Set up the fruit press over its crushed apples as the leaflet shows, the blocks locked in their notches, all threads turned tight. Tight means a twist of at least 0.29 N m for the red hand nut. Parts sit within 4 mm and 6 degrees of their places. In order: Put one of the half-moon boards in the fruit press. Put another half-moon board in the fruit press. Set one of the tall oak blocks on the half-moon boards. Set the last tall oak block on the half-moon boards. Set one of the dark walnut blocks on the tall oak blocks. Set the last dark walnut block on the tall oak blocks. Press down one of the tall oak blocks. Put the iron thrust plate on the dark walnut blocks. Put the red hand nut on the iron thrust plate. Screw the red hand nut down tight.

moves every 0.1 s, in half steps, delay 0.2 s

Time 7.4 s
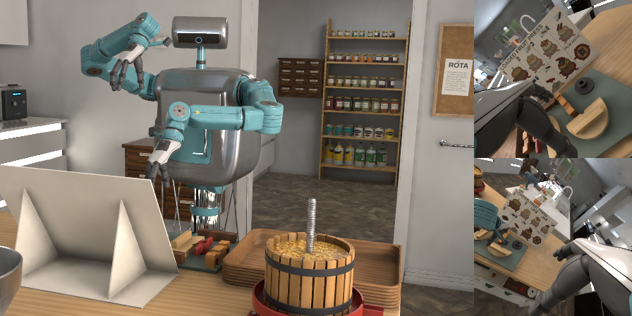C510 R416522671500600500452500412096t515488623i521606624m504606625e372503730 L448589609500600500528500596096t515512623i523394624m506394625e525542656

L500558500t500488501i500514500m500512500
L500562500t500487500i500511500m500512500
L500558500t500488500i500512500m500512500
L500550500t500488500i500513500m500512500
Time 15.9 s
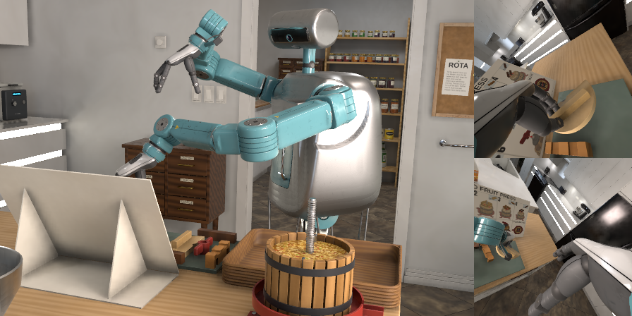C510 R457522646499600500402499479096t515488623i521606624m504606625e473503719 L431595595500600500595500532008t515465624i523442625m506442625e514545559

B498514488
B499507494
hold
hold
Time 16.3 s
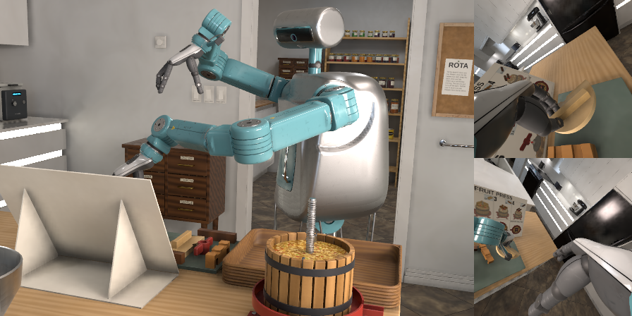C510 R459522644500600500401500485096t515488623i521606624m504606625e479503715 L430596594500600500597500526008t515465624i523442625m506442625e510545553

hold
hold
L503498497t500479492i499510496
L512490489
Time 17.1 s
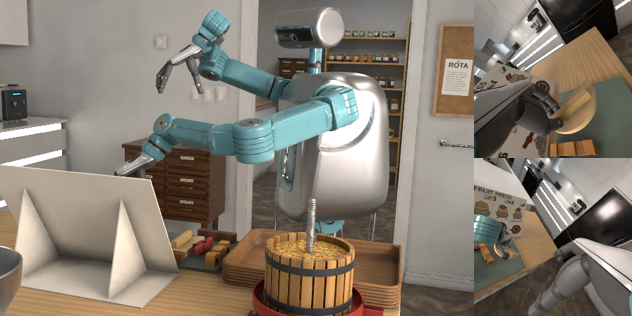C510 R459522644500600500401500485096t515488623i521606624m504606625e479503715 L432594592500600500597500526008t514465624i524442625m506442625e512545550

L574462428499512502500
L577460425499514502500
L577458423502514501500
L577458423502514501500
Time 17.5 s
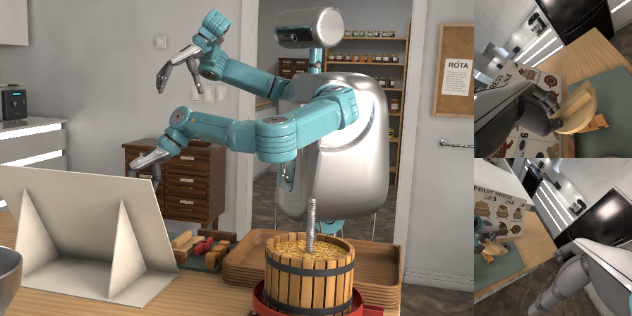C510 R459522644500600500401500485096t515488623i521606624m504606625e479503715 L445587579498600499598502520008t514465624i524442625m506442625e526541537

L579458424500514500500
L579460424500514500500
L577458423501514502500
L578458421501514502500
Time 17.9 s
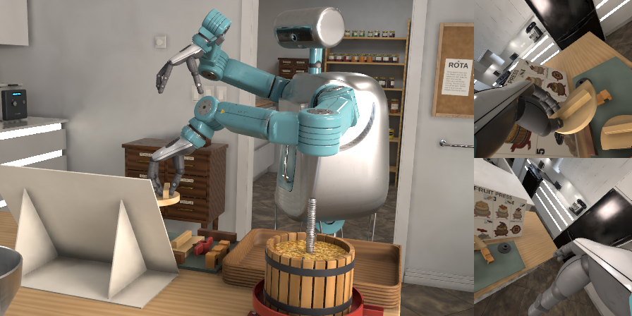C510 R459522644500600500401500485096t515488623i521606624m504606625e479503715 L461578563497600500599503510008t514465624i524442625m506442625e548535526

L578458421500514500500
L577458423500514500500
L577460423501514502500e600476513
L577458423501514502500t502479493e590484519
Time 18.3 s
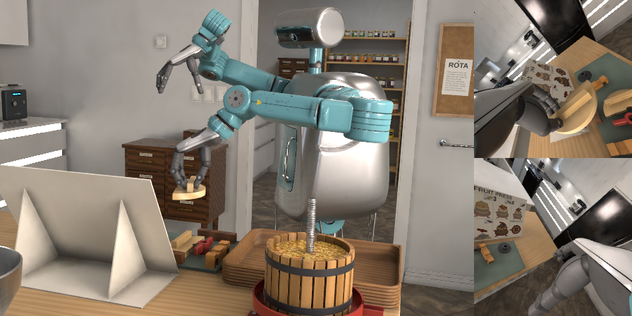C510 R459522644500600500401500485096t515488623i521606624m504606625e479503715 L478569547495600500600505500008t514465624i524442625m506442625e573527523

L577458423501514502500e579492522
L577460423500516500500
L576460422500516500500
L576460421501514502500
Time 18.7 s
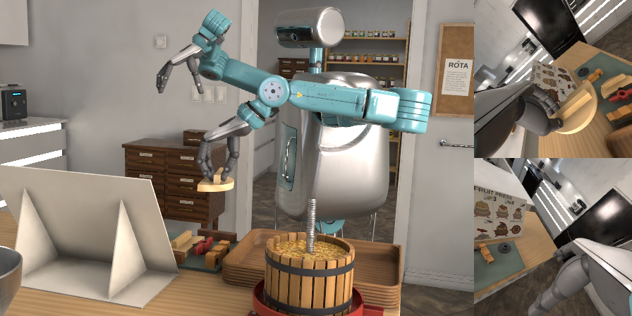C510 R459522644500600500401500485096t515488623i521606624m504606625e479503715 L494561532493600501599507490008t514466624i524442625m506442625e592523526

L578464421501514502500
L580470422500514500500
L581474420500514500500
L581482418500514500500
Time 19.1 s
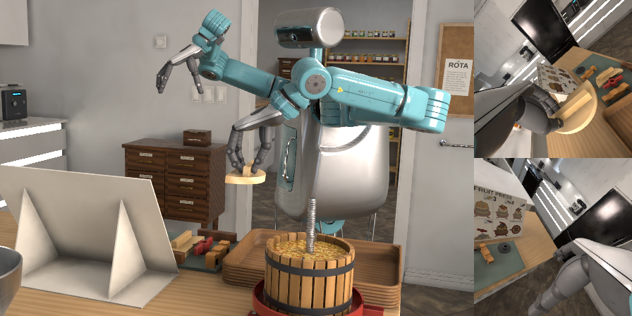C510 R459522644500600500401500485096t515488623i521606624m504606625e479503715 L510553515491600503597509480008t514466624i524442625m506442625e602523531

L581488418500514500500
L581492418500512500500
L581498418500508500500
L581508420t503479492
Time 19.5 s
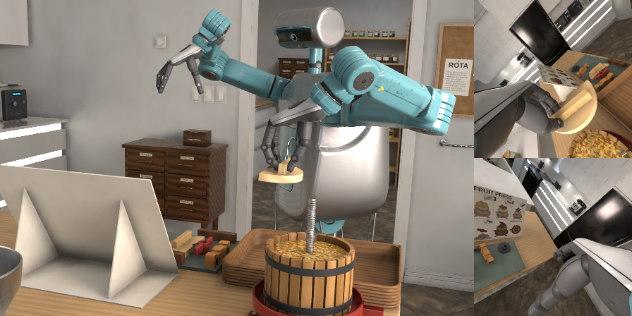C510 R459522644500600500401499485096t515488623i521606624m504606625e479503715 L528548499490599504595511470008t514466624i524442625m506442625e604524532

L574522426
L548552452
L519582479
L502588494499500496500
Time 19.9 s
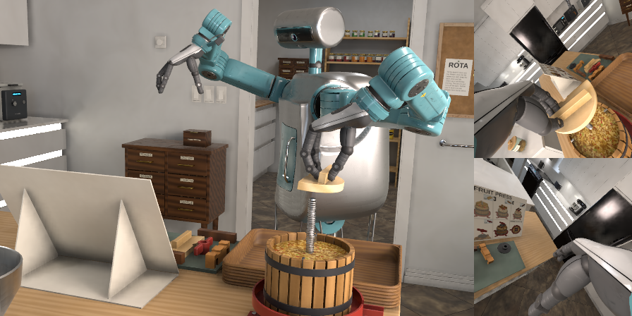C510 R459522644499600500401499485096t515488623i521606624m504606625e479503715 L545550482488599504593512467008t515466624i524442625m506442625e600524530

L498580499
L499566502
L499552502
L499538502
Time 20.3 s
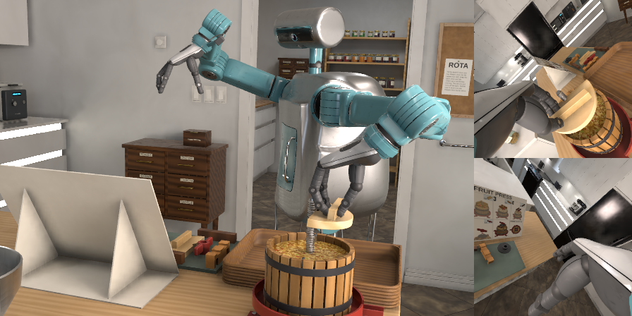C510 R459522644500600500401500485096t515488623i521606624m504606625e479503715 L547566480490599504594511466008t515466624i524442625m506442625e601527530

L500526500
L500514500
hold
hold
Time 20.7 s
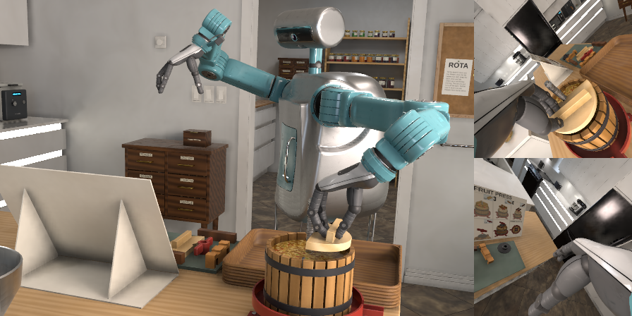C510 R459522644500600500401500485096t515488623i521606624m504606625e479503715 L547575480490599504594510466008t515466624i524442625m506442625e602529530

hold
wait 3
L499500502500498500500
L498504506498494499500
L498506506498494499500
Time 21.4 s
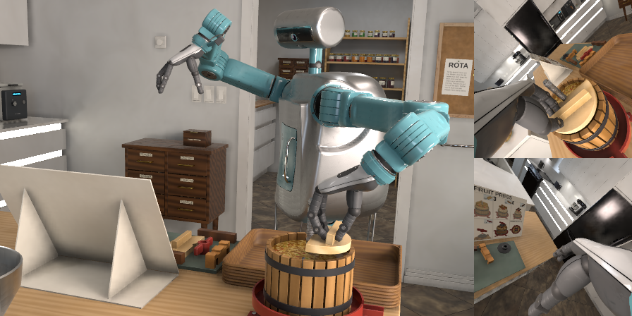C510 R459522644500600500401500485096t515488623i521606624m504606625e479503715 L547576480491599504594510467008t515466624i524442625m506442625e602529530

L499508504
L498508499500502500500
L499506498
L501504498500502500500
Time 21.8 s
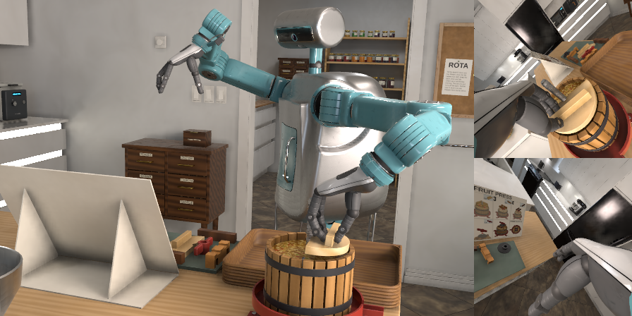C510 R459522644500600500401500485096t515488623i521606624m504606625e479503715 L546577481491600503595510469008t515466624i524442625m506442625e604530531

L502504501
L502504501
L502504501500494500500
L501504502501492498500
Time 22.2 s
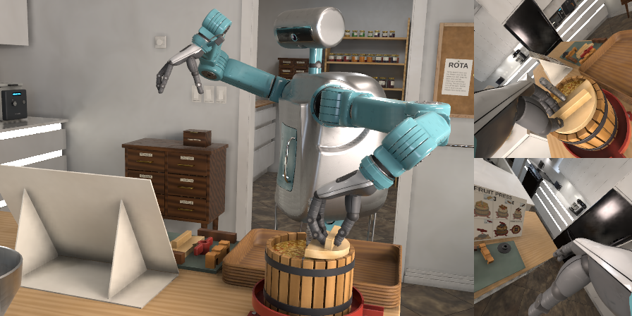C510 R459522644500600500401500485096t515488623i521606624m504606625e479503715 L547579481491600503594510468008t515466624i524442625m506442625e603530531

L499506502501496496500
L496506499500500494500
L494506500501500490500
L496506501501500490500
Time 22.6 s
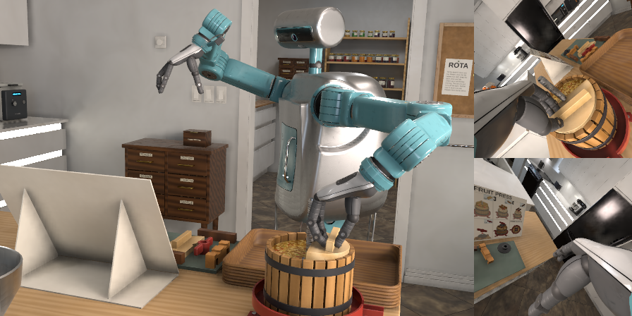C510 R459522644499600500401499485096t515488623i521606624m504606625e479503715 L547580481492600503595508471008t515466624i524442625m506442625e604530531

L498506501502500492500
L498506499
L498508499501500498500
L500508500
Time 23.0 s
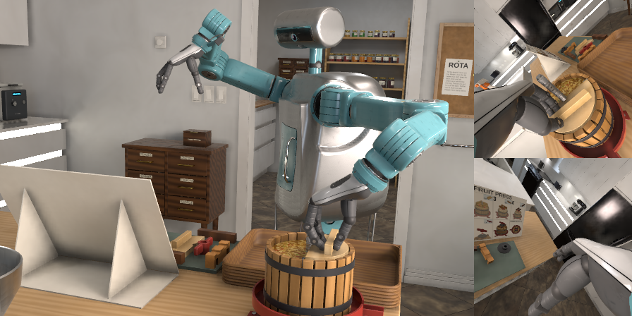C510 R459522644499600500401499485096t515488623i521606624m504606625e479503715 L546581481499600504596502471008t515466624i524442625m506442625e602529530

hold
L500504500
L500500500
hold
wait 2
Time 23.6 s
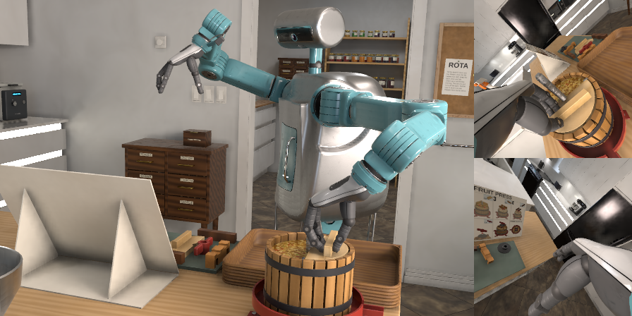C510 R459522644500600500401500485096t515488623i521606624m504606625e479503715 L546582481499600504596502471008t515465624i524442625m506442625e602529530

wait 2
Lt502488496i499505498m500506497
Lt500499500i500501500m500501500
Lt500501500i500499500m500499500
Lt500501500i500499500m500499500
Lt500502500i500498500m500498500
Lt500502500i500497500m500497500
Lt500505500i500494500m500494500
Lt500503500i500496500
Lm500497500
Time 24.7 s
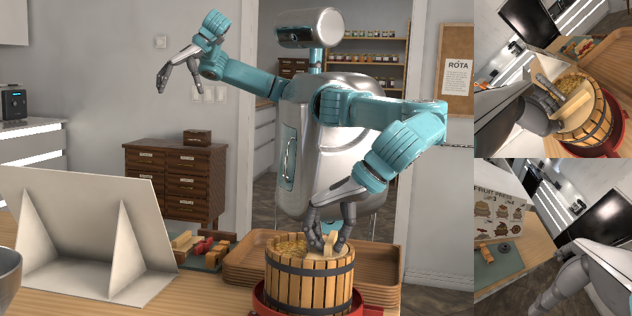C510 R459522644500600500401500485096t515488623i521606624m504606625e479503715 L546582481499600504596502471016t515469625i524438625m507438626e602529530

hold
L500494500
L500478500
L500460500
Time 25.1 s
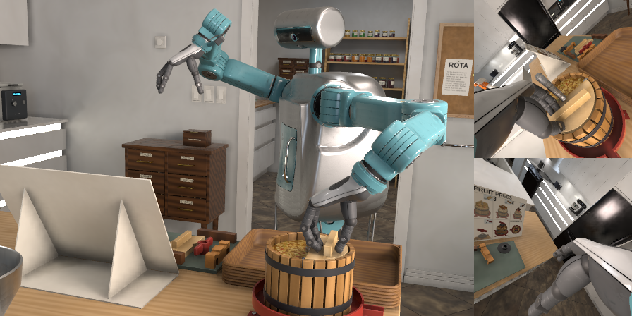C510 R459522644500600500401500485096t515488623i521606624m504606625e479503715 L546582481499600504596502471022t515472625i524435625m507434626e602529530

L500440500
L499422502
L499406502
L487408517t501502500i500498500m500498500
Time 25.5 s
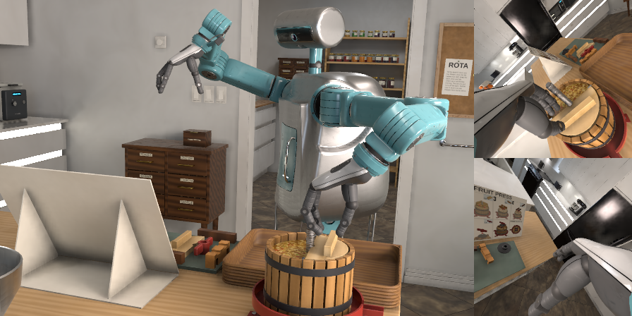C510 R459522644500600500401500485096t515488623i521606624m504606625e479503715 L546572481499600504596502471022t515472625i524435625m507434626e602527530

L463432545
L445462571i500498500
L433488584t500501500
L429506589500502500500
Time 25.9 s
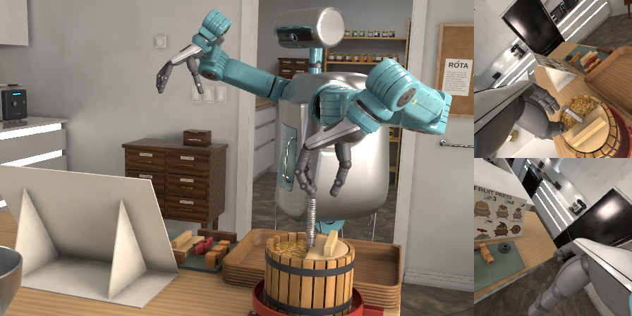C510 R459522644500600500401500485096t515488623i521606624m504606625e479503715 L541556487499600503596502471025t515473625i524433625m507433626e602524531

L429516591
L429522591499500502500
L429530589
L431536590
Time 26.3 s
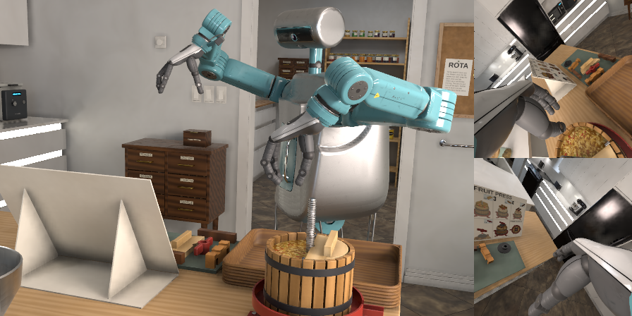C510 R459522644500600500401500485096t515488623i521606624m504606625e479503715 L526557505500600503596501470026t515474625i524433625m507432626e606523532

L432542586
L432546586500502500500
L433548584
L433548584
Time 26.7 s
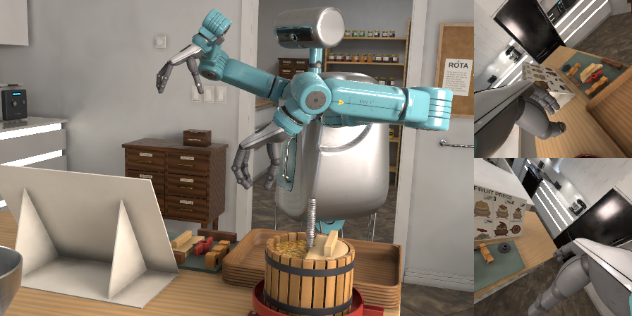C510 R459522644499600500401499485096t515488623i521606624m504606625e479503715 L512564523500600502596501471026t515474625i524433625m507432626e604522531

L435548585499500502500
L435548585
L435548585
L433548584
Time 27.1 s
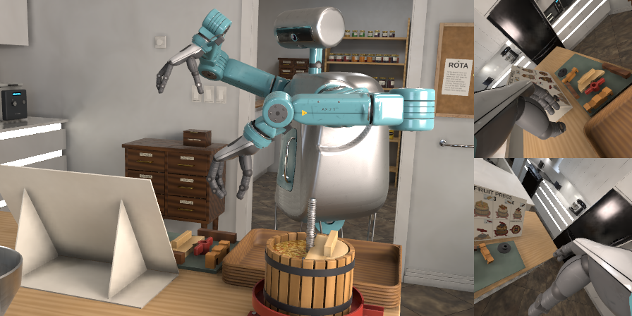C510 R459522644499600500401499485096t515488623i521606624m504606625e479503715 L498574541500600501595500470026t515474625i524433625m507432626e593523527

L433546584
L435546583498502499500
L435546583
L436546581e400532507
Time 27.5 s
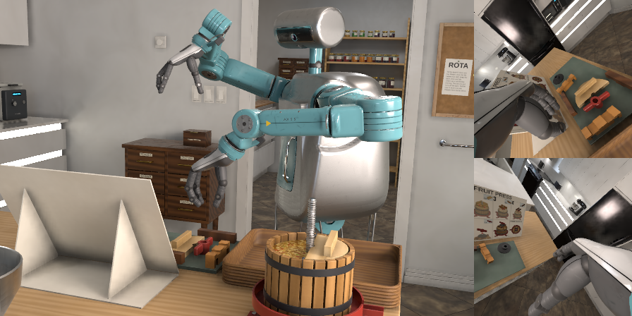C510 R459522644499600500401499485096t515488623i521606624m504606625e479503715 L484584558500600501595500470026t515474625i524433625m507432626e576527523

L439546578
L446546567
L459554552499500502500
L473556536
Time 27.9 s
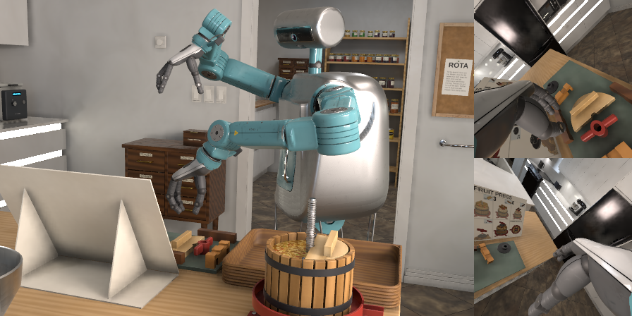C510 R459522644499600500401499485096t515488623i521606624m504606625e479503715 L471594575501600500595500469026t515474625i524433625m507432626e554535524

L485554523
L492546512
L496534505
L498522501
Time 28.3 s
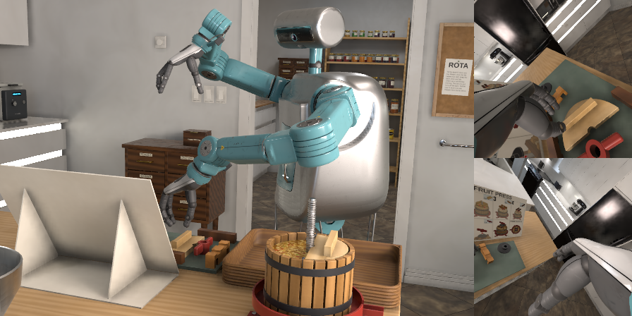C510 R459522644499600500401499485096t515488623i521606624m504606625e479503715 L465605582500600500595500469026t515474625i524433625m507432626e544541528

hold
L501504498
hold
hold
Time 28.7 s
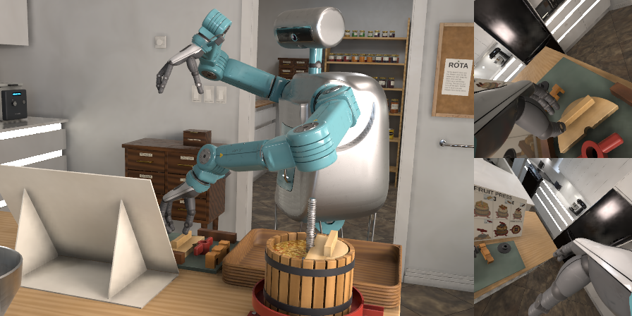C510 R459522644500600500401499485096t515488623i521606624m504606625e479503715 L465609582500600500595500469026t515474625i524433625m507432626e542544529

L500510500
L500522500500498500500
L500528500
L500528500
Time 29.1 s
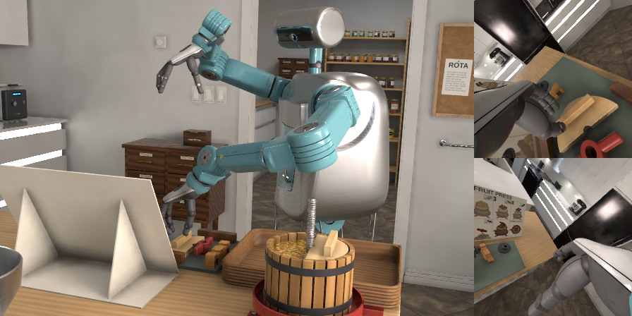C510 R459522644500600500401499485096t515488623i521606624m504606625e479503715 L465611582500600500595500469026t515474625i524433625m507432626e543544529

L500522500
L500516500
L500510500
hold
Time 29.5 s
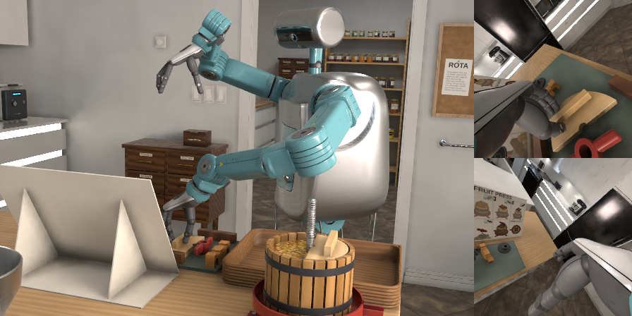C510 R459522644500600500401500485096t515488623i521606624m504606625e479503715 L465616582500600500595500470026t515474625i524433625m507432626e542547530

hold
Lt500496500i500502500m500504500
Lt500494500i500505500m500506500
Lt500494500m500506500
Lt500495500i500505500m500506500
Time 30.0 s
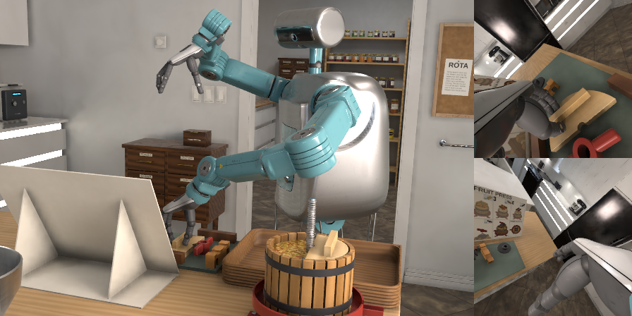C510 R459522644500600500401500485096t515488623i521606624m504606625e479503715 L465617582500600500595500470025t515473625i524433625m507433626e542547530

Lt500495500i500505500m500506500
Lt500495500i500505500m500506499
Lt500500499i500505500m500501499
Lt500494498i499502499m499504498
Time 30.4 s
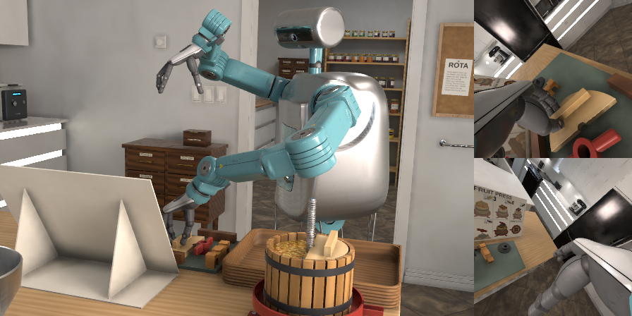C510 R459522644500600500401500485096t515488623i521606624m504606625e479503715 L465617582500600500595500470012t515467625i524439625m507440626e542547530

Lt501485495i498505498m499508497
Lt502477491i498508496m499511495
Lt502476491i498510497m499511495
Li499510496
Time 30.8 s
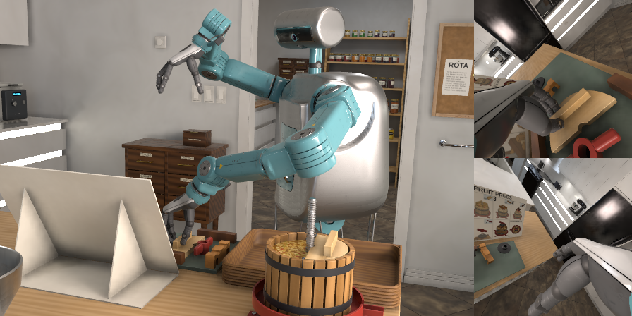C510 R459522644500600500401500485096t515488623i521606624m504606625e479503715 L465617582500600500595500470010t515466625i524441625m506442626e542547530

L500498500
L500492500
L500482500
L500468500
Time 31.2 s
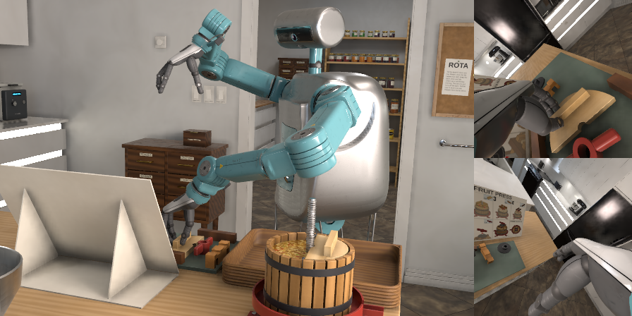C510 R459522644500600500401500485096t515488623i521606624m504606625e479503715 L465616582500600500595500470008t515465624i524442625m506442626e542547530

L500458500
L500454500
L499458502
L500476500
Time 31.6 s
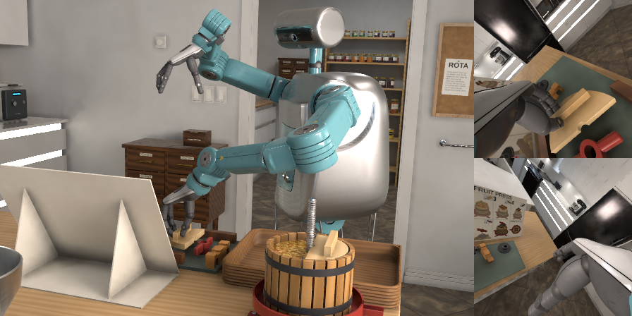C510 R459522644500600500401500485096t515488623i521606624m504606625e479503715 L465610582500600500595501470008t515465624i524442625m506442626e543545529

hold
hold
hold
L501484498
L503466497
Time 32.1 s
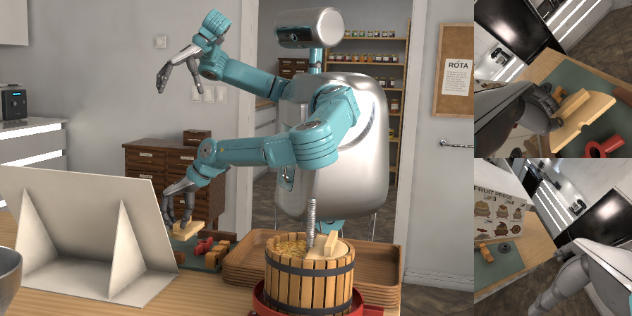C510 R459522644500600500401500485096t515488623i521606624m504606625e479503715 L465605582500600500595500470008t515465624i524442625m506442626e543543528

L509450484
L519442470
L532438449499500498500
L541436433
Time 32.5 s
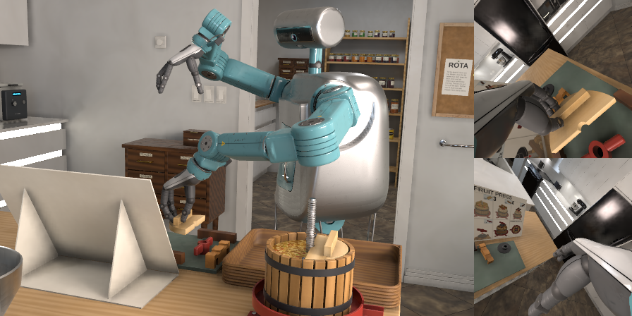C510 R459522644500600500401500485096t515488623i521606624m504606625e479503715 L466599581499600500595500470008t515465624i524442625m506442626e545540527

L548436423
L549434421
L549432419499500498500
L549434419
